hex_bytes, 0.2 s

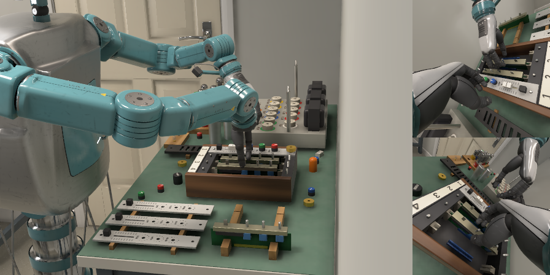R 63 561 1297, 1 100 -2, 21 2 98, 31, tips 15 25 125, 24 69 125, 6 74 126. L 75 510 1433, 0 100 0, -67 0 74, 25, tips 15 -26 125, 24 -67 126, 6 -67 126. Base. Camera 643, -2 36 93, 100 6 0

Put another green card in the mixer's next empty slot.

7AF6417827F6802809A3A8008008008008008008007E17FF800800800800800800BB7800800800800800800800800800800800800
